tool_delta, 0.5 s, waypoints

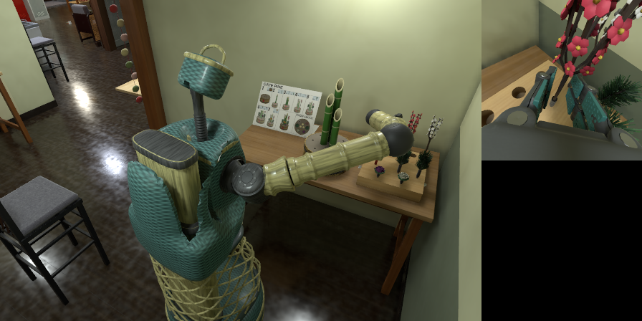R 827 876 1331, 82 57 0, 0 0 -100, 30. Base. Camera 1020, -2 59 80, 100 3 0

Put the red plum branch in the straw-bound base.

R499499499500500500470 B500500500
